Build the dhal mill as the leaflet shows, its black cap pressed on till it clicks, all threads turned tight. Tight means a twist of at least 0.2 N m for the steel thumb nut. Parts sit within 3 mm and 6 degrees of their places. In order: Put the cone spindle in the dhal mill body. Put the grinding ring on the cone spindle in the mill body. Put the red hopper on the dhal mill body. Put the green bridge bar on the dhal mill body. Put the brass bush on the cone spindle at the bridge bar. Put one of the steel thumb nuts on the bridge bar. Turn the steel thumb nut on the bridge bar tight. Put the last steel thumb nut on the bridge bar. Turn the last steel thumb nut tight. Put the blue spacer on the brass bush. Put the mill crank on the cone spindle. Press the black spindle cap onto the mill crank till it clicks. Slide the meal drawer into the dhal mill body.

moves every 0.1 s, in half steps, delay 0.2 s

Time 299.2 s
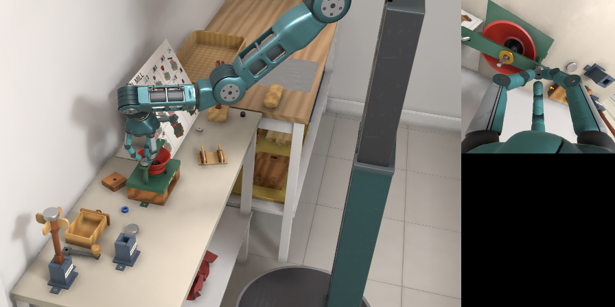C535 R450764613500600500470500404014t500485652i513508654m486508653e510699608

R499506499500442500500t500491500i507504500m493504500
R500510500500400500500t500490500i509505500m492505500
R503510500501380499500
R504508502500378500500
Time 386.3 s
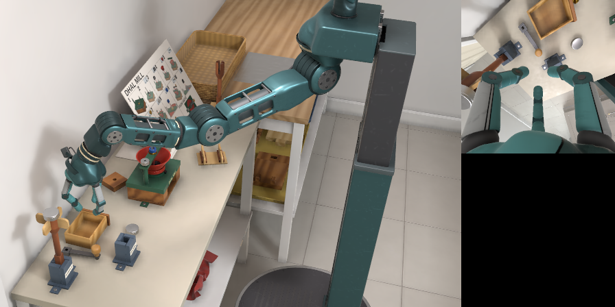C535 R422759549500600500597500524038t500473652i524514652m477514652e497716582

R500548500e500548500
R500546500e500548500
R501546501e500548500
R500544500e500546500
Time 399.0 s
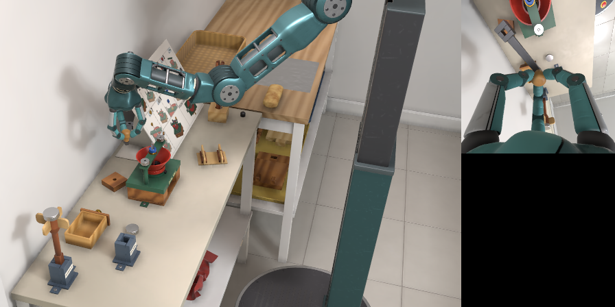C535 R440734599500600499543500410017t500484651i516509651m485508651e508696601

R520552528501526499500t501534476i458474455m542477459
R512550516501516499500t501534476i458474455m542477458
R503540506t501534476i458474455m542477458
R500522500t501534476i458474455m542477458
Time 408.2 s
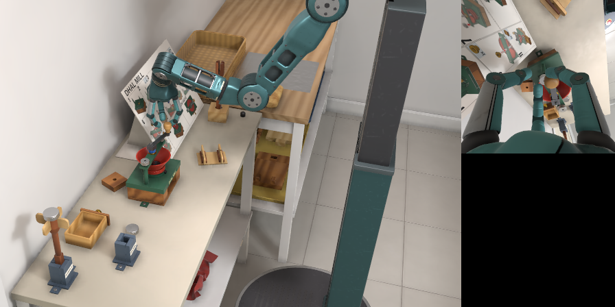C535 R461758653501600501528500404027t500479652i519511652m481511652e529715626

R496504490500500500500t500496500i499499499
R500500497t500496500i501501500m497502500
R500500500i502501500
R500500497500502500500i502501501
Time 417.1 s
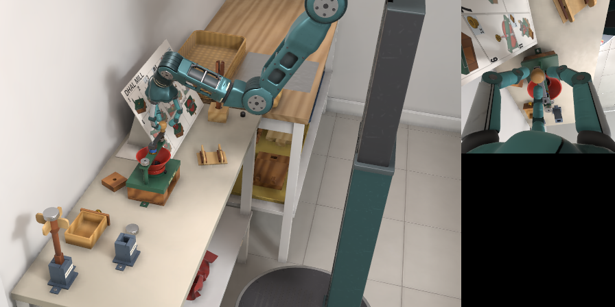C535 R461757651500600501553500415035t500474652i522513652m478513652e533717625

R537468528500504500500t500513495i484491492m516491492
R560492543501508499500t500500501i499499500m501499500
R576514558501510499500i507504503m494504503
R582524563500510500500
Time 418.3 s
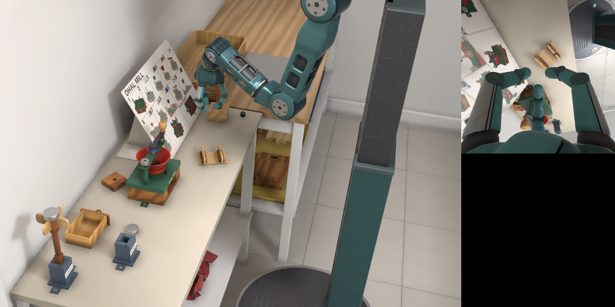C535 R498760683500600501539500408030t500477652i520511652m480511652e555724630

R555528588501510499500
R552526591501510499500
R551526592503510500500
R547526593501510501500
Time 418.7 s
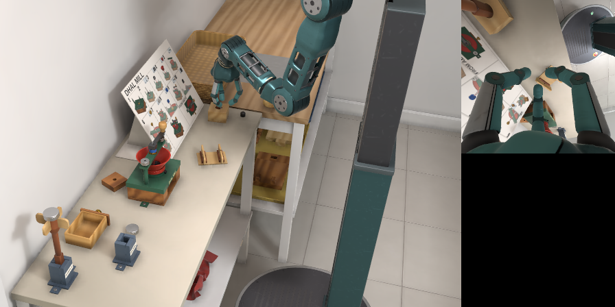C535 R511766701501600500532500405030t500477652i520511652m480511652e558724634

R542528595500510500500
R539526597501510499500
R538528599503510500500
R535530596503510500500
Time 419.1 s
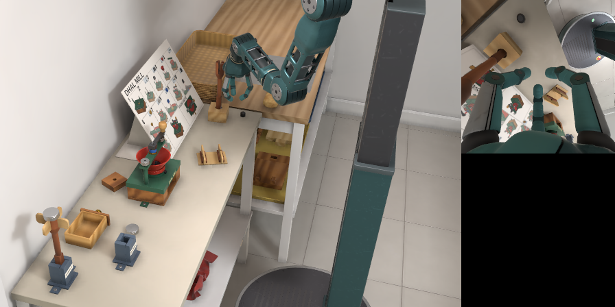C535 R521772721500600499525499403030t500477652i520511652m480511652e557721644

R530536582500508500500
R521542563500506500500
R512544536
R504536516503502500500
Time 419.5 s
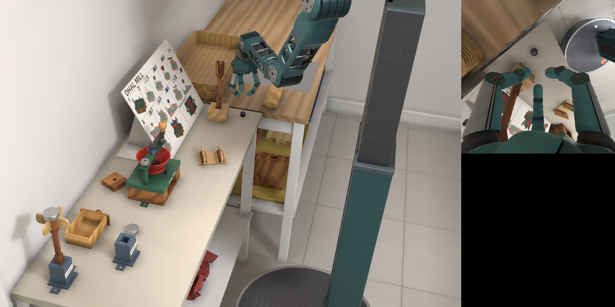C535 R527778737500600500519499402030t500477652i520511652m480511652e555715659

R500522503
hold
hold
hold
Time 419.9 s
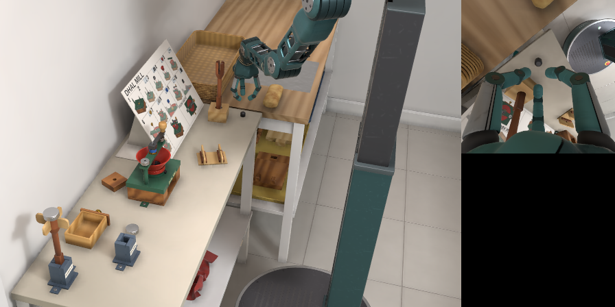C535 R529785743500600500517500401030t500477652i520511652m480511652e554711665

hold
R500510500e500510500
R499526499e500526500
R500542497e500540500
R500548500e500544500
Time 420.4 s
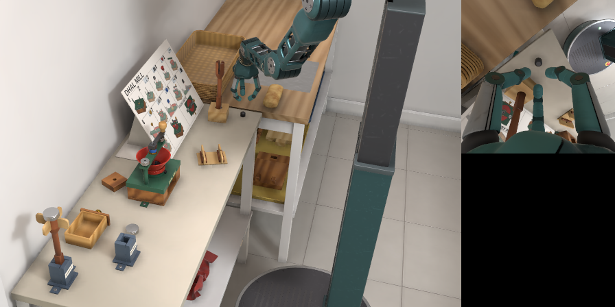C535 R529786743500600500517500402030t500477652i520511652m480511652e554711665

R500546500e500544500
R500534500e501542499
R500518500e501526499
R500504500
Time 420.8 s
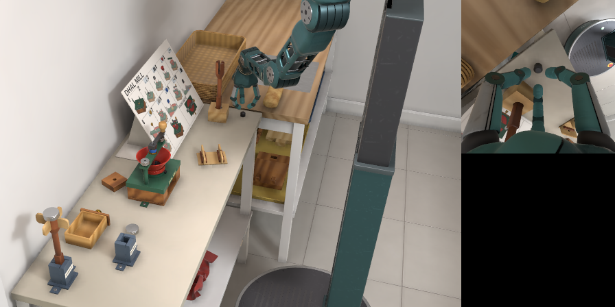C535 R529795742500600500517500402030t500477652i520511652m480511652e554720665

hold
hold
hold
hold
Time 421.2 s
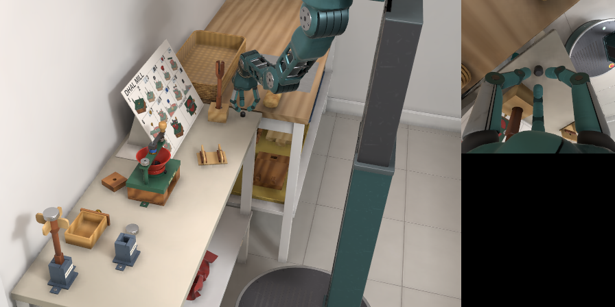C535 R529797742500600500517500402030t500477652i520511652m480511652e554723665

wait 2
R500502500
R500506500
R500510500
R500512500
R500512500
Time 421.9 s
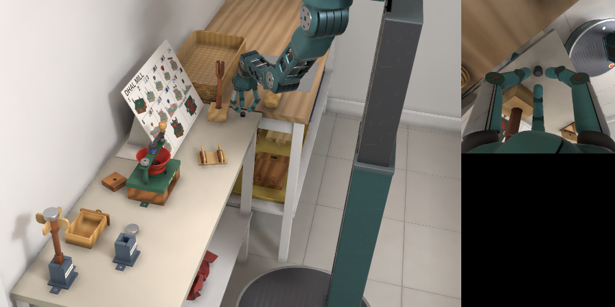C535 R529798742500600500517500402030t500477652i520511652m480511652e554723665

R500512500
R499512499
R499510499
R500510500
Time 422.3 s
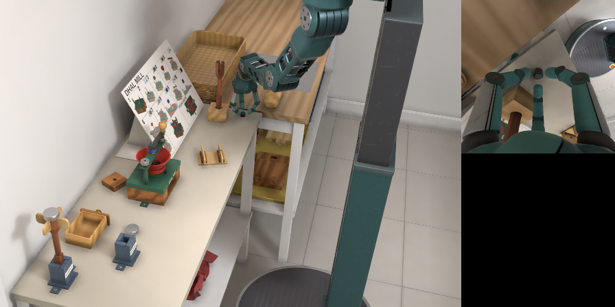C535 R529800742500600500517500402030t500477652i520511652m480511652e554722666

R499510501
R500510500
hold
hold
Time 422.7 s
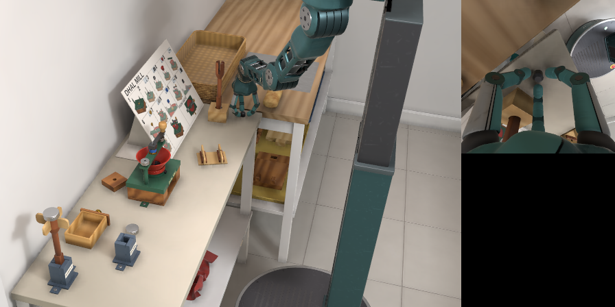C535 R529803742500600500517500401030t500477652i520511652m480511652e553722667

hold
Rt500505500i496498500m503498500
hold
Rt500505500m503498500
Rt500505500i496498500m503498500
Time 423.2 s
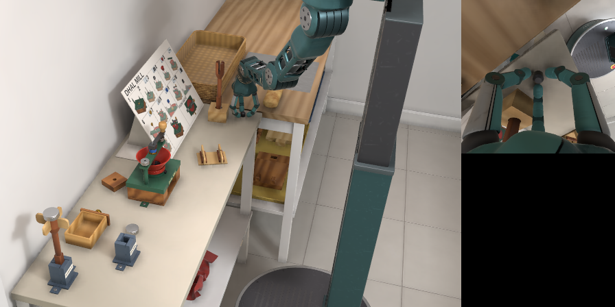C535 R529803742500600500517500402028t500478652i519511652m481511652e553721667

Rt500505500i496498500m503498500
Rt500505500i496498500m503498500
Rt500501500i499499500m501500500
Rt500515491i480489487m519489488
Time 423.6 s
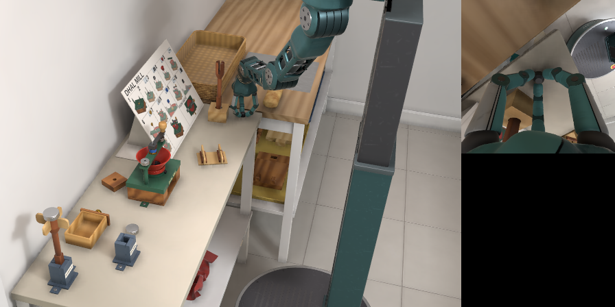C535 R529803742500600500517500402018t500484653i515509653m484509652e553721667

Rt500529479i464479469m535480470
Rt500538469i457475453m543475454
Rt500536471i457475455m542476456
Rt500531477i462478463m539478464
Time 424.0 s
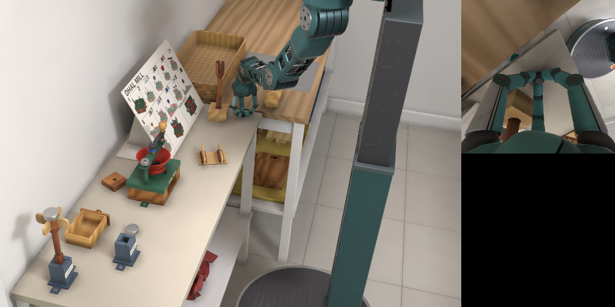C535 R529803742500600500517500402013t500487651i513508652m486508651e553722667

Rt500526483i467481473m534481473
Rt500525484m533481474
Rm533481473
R500490500
R500476497
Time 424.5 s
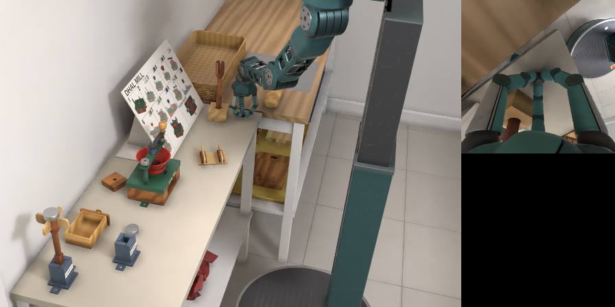C535 R529803742500600500517500402013t500487651i513508651m486508651e553722667

R496460481497502500500
R490448457497504500500
R479448431497504500500t500528481i465481470m535480470
R469456411t500531478i462479465m538478465
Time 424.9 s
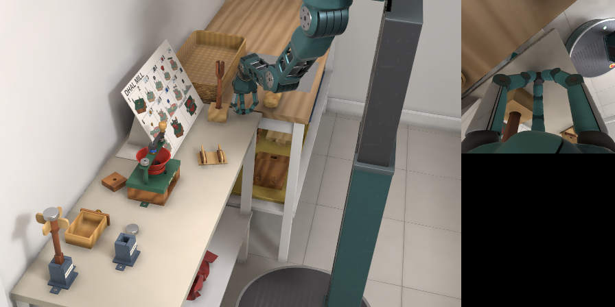C535 R528799741500600500517500401013t500487651i513508651m486508651e554724664

R458464402497500500500t500534474i459477459m541476459
R451468404497496500500t500535472i458476456m543476456
R445468406497490500500
R441468408497484500500t500535473
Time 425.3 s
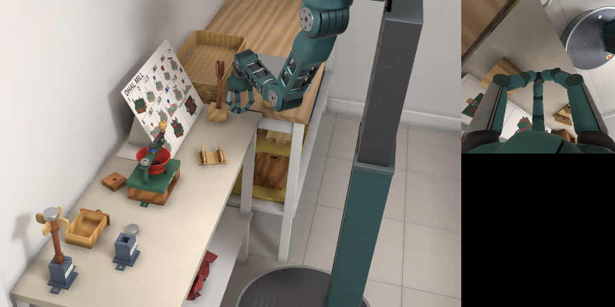C535 R522789725500600499515499401013t500488651i513507651m486508651e555731649

R438466410500478500500
R438462413500474500500
R439458412499470501500
R440458413497468503500
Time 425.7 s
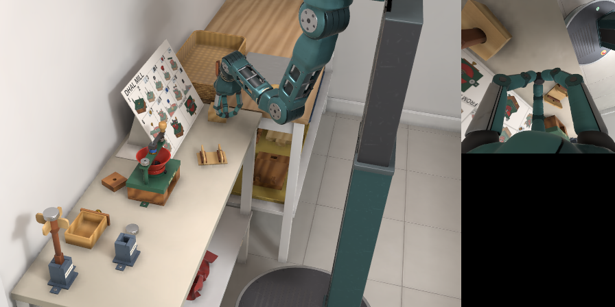C535 R510782706500600499525499403012t500488651i513507651m486508651e556735638

R443458413500464503500
R443456413500462503500
R448452412499462501500
R450452412500462500500
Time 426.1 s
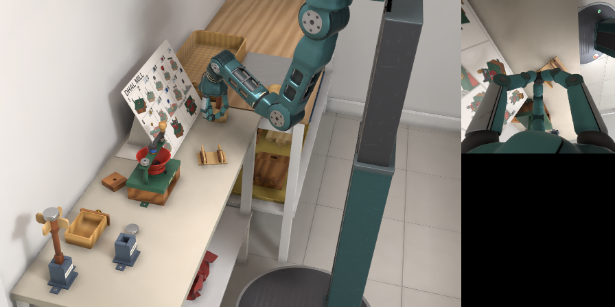C535 R499775690500600499543499410012t500488651i513507651m486508651e555736632

R453452409500462500500
R456450407500464500500
R458450408499468501500
R455454408500472500500
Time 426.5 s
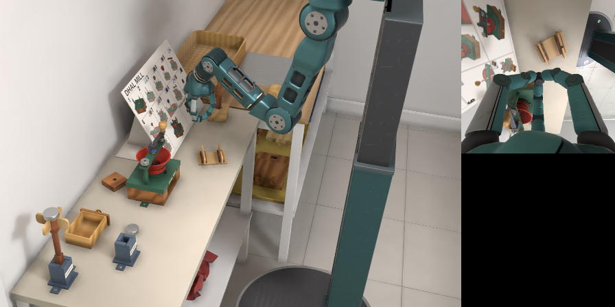C535 R487764669499600500569500428012t500488651i513507651m486508651e552736629

R448458412499478499500i458477456m543476456
R438464416497482497500i458477456m543476456
R427472420496482498500i458477456m543476456
R419478425497480500500i457477457m543476456
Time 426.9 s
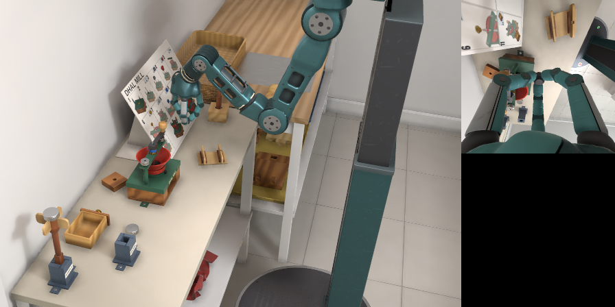C535 R478754650500600500582501443012t500488651i513507651m486508651e545734626

R421490434500478500500i457477457m543476456
R431504444501476501500i457477457m543476456
R452518460500480503500i457477457m543476456
R475528479i457477456
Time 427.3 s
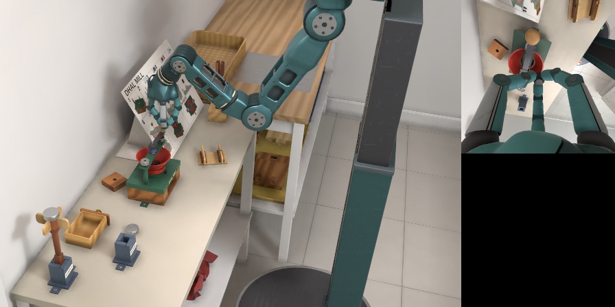C535 R462749635501600499590499456012t500488651i513507651m486508651e531729623

R492526494i457477456
R500514500i457477457m543476456
Rt500534474i457477457m543476456
R501500501500500500500i457477456m543476455
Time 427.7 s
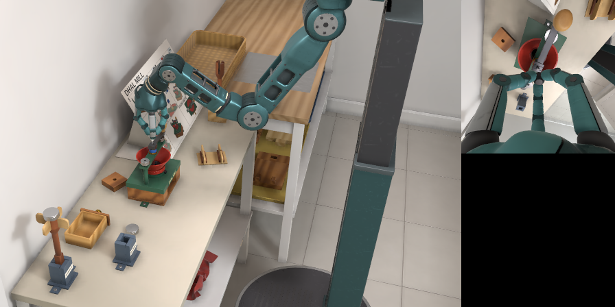C535 R455753629500600500593499464012t500488651i513507651m486508651e529728621

R500500500i457478456m543476455
Ri457478457m543476456
Ri457478457m543476456
Ri457478457m543476456
Ri457478456m543476455
Ri457478456m543476455
Ri457478456m543476455
R500502500i457478457m543476456
R499506501i457478457m543476456
R499510501i457478456m543476455
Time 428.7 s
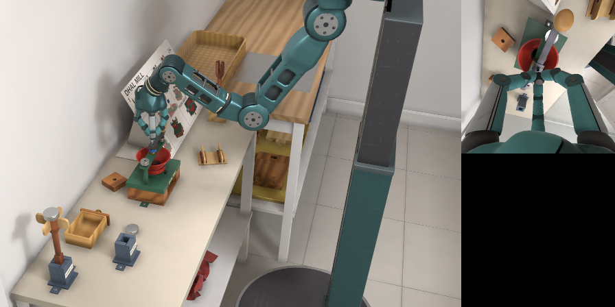C535 R455754629500600500593500464012t500488651i513507651m486508651e530728621

R498512504i457478456m543476455
R498512504i457478456m543476455
R497510503i457478456m543477455
R499510501i457478456m543477455
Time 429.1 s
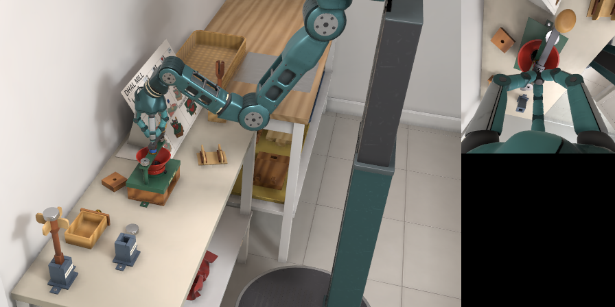C535 R455756629500600500593500464012t500488651i513507651m486508651e530728621

R499510501i457478456m543477455
R500510500i457478456m543477455
R500510500i457478456m543477455
R500510500i457478456m543477455
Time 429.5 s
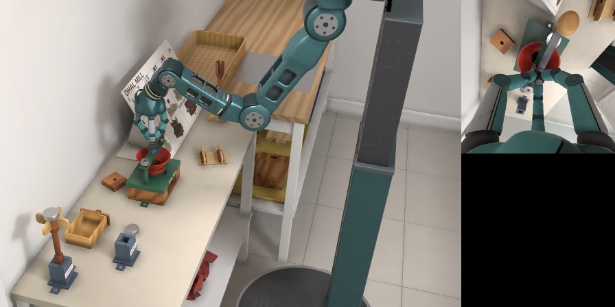C535 R454758630500600500593500464012t500488651i513507651m486508651e531728621

Ri457478456m543477455
Ri457478456m543477455
Ri457478456m543477455
Ri457478456m543477455
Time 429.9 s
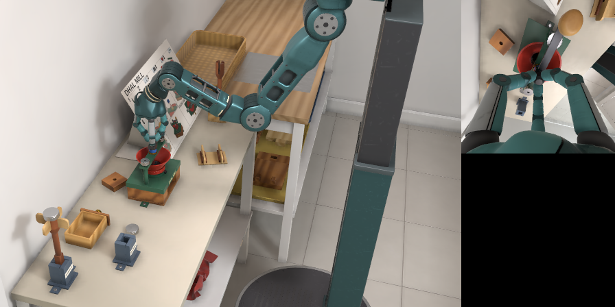C535 R454760630500600499593500464012t500488651i513507651m486508651e531729621

Ri457478456m543477455
R500504500i457478456m543477455
R500508500i457478456m543477455
R503510500i457478456m543477455
R503510500i457478456m543477455
R503514500i457479456m543477455
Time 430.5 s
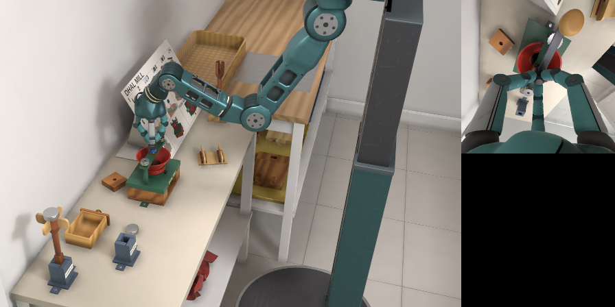C535 R454761630500600500593500464012t500488651i513507651m486508651e531729621

R503518500501500499500i457479456m543477455
R503520500i457479457m543477456
R503524500i457479457m543477456
R503526500i457479457m543477456
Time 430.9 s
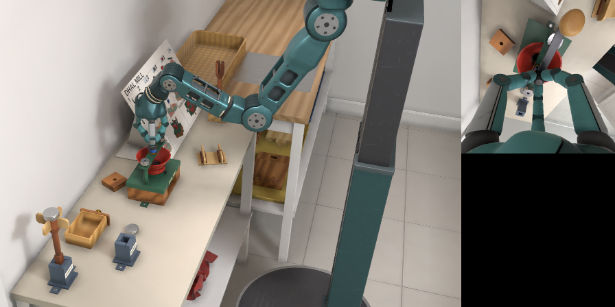C535 R454761630499600500593501464012t500488651i513507650m486508650e532729621

R504530502t500535472m542476458
R504532502
R506534500
R496502501500500500500
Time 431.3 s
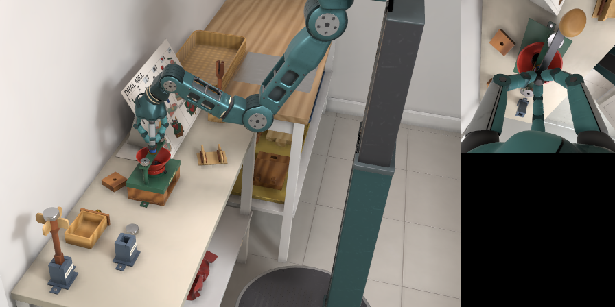C535 R454761630498600500593502464012t500488650i513507650m486508650e532729621

R494502503
hold
hold
hold
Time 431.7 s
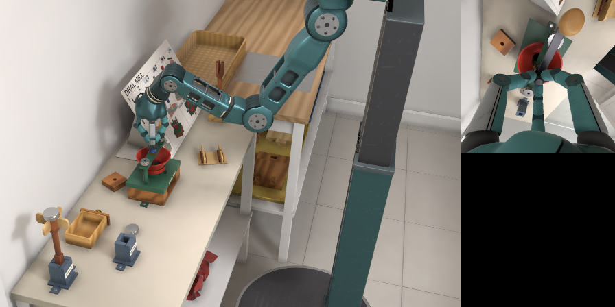C535 R454761630498600500593502464012t500488650i513507650m486508650e532729621

hold
hold
R497502500
hold
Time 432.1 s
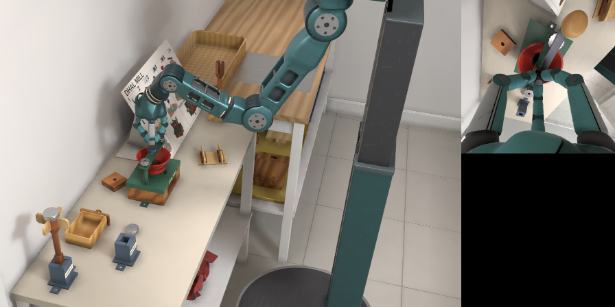C535 R454761630498600500593502464012t500488650i513507650m486508650e532729621

R499502501
hold
Rt500525484i469482475m531482476
R499504501t500506497i491495496m509495496
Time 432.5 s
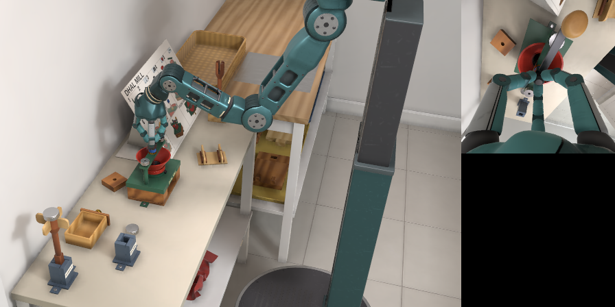C535 R454761630498600500593502464012t500488650i513507650m486508650e532729621

Rt500499500i500500501m500500501
Rt500499500i501500500m499500500
Rt500499499i501500499
Rt500498499i501501499m499501499
Rt500493500i504502500m496502500
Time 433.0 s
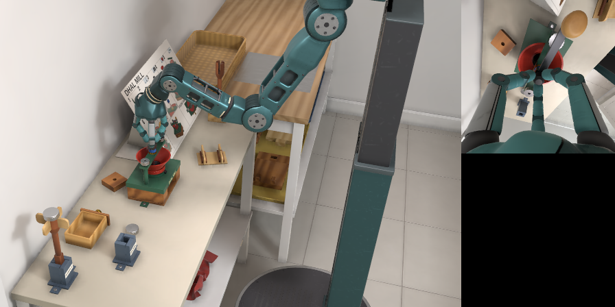C535 R454761630498600500593502464016t500486651i514508652m484509652e532729621

Rt500492501i506503501m495503500
Rt500494502m495503501
Rt500497501m499501501
hold
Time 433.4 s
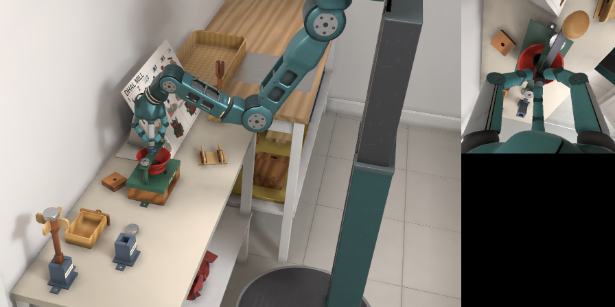C535 R453762630498600500593502464024t500481651i517510651m481511651e532729621

R499500499
hold
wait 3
R500486500t500503500i498499500m503498500
R501470501i497498500
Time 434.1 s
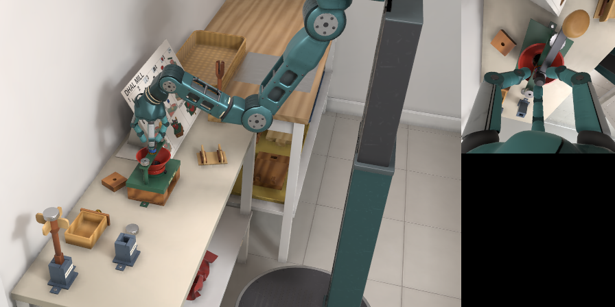C535 R453762630498600500593502464031t500476652i521512652m479512652e532729621

R503458506500506500500t500500501i499500500m501500500
R507456510499512499500t500507497i491495496m510494495
R512458519499522499500t500501500i499500500m501499500
R518464527500530497500t500505498i494496498m507496497
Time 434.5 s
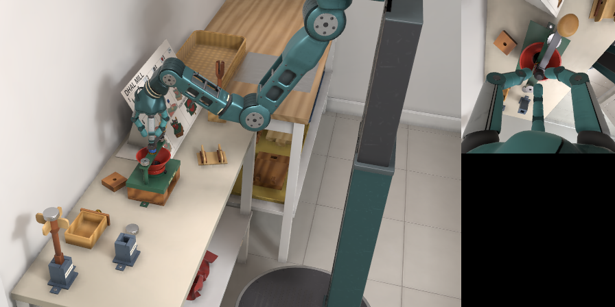C535 R454755631498600500592502461026t500478652i519511652m482511652e531728621

R520468533500534497500t500511495i487492493m513492493
R520468533499536499500t500500501i500500501m500500501
R520468533499538499500t500494503i506504504m492505504
R520468533501536499500
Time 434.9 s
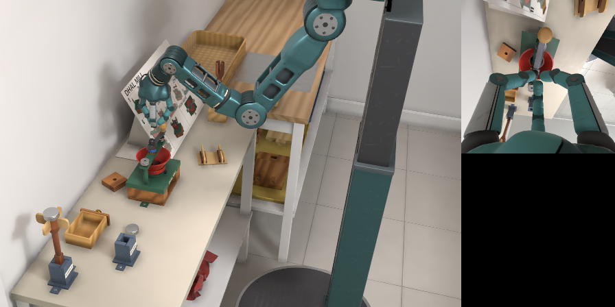C535 R458748636499600500582501443003t500488648i508505647m493504647e528727622

R520468533501536499500
R519468532500536497500m498501501
R518472527500532497500
R513482523500524497500
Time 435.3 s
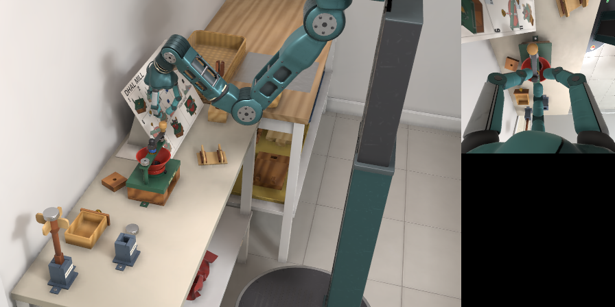C535 R462741643499600500564500423023t500480652i517510652m483510652e525725624

R509498516501516499500
R505514509501508499500
R503516503
hold
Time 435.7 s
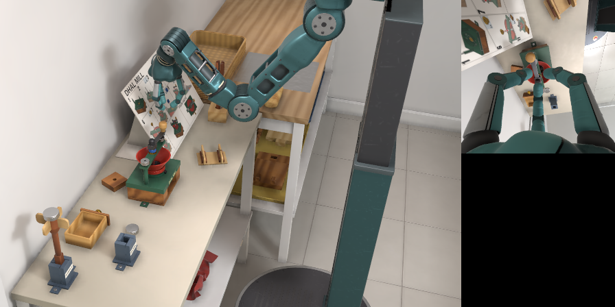C535 R464739647500600500551500414024t500480652i517510653m482510653e523723625

R500500500500500500500
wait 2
B500500503
B500500510
B500500518
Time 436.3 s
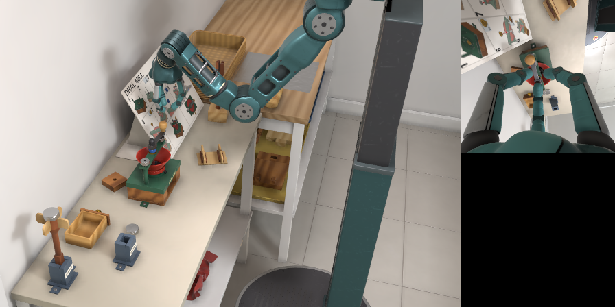C535 R465740647501600500551500414024t500480652i517510653m482510653e524724625

B500500525
R500500497 B500500531
R500500497 B500500538
R500500497 B500500545
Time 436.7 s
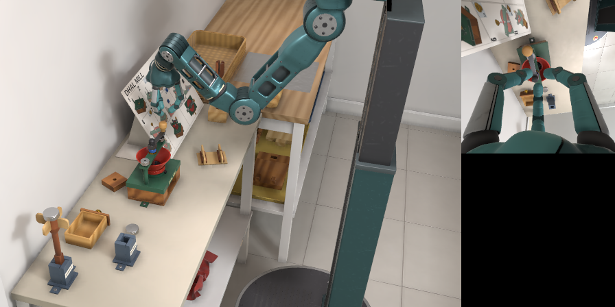C535 R463740641501600500555500417024t500480652i517510653m482510653e524724623

B500500551
B500500557
B500500563
B500500567
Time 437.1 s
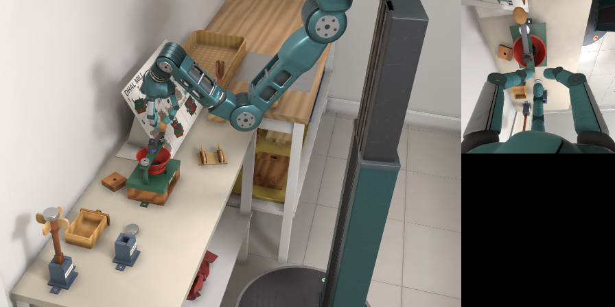C535 R461740623501600500566500425024t500480652i517510653m482510653e523724614

R499500499 B500500572
B500500575
R501500499 B500500580
B500500583
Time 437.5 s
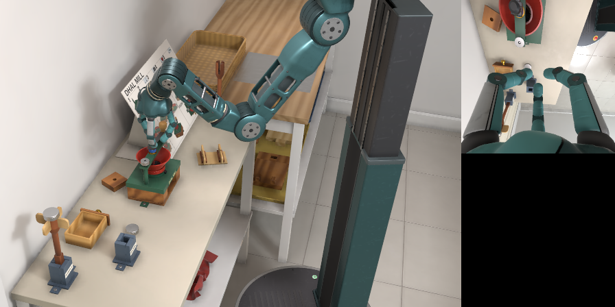C535 R461740597501600500579500439024t500480652i517510653m482510653e524724601

B500500585
B500500587
B500500588
R500500500 B500500589
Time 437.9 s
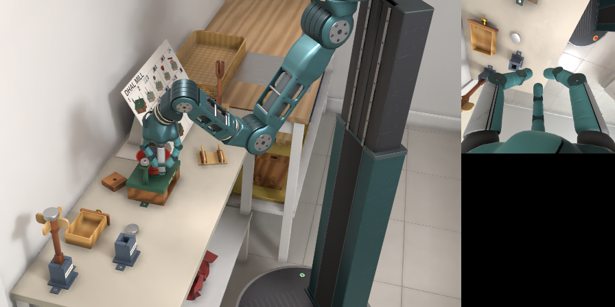C535 R468740571500600500590500457024t500480652i517510653m482510653e529724586

B500500589
B500500588
B500500588
B500500587
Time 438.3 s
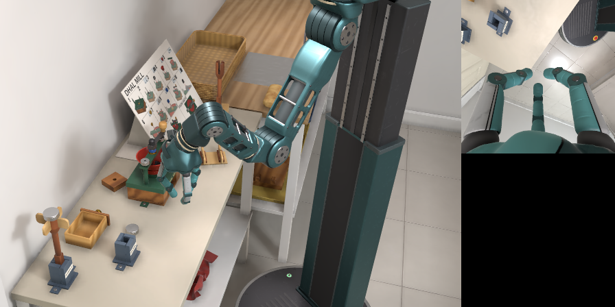C535 R485740538500600501599500484024t500480652i517510653m482510653e538724571

B500500584
B500500580
B500500577
B500500573
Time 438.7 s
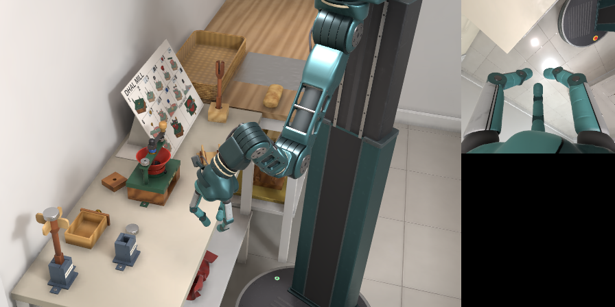C535 R507740514500600501600500509024t500480652i517510653m482510653e550724560

B500500569
B500500564
B500500558
R499500501 B500500553
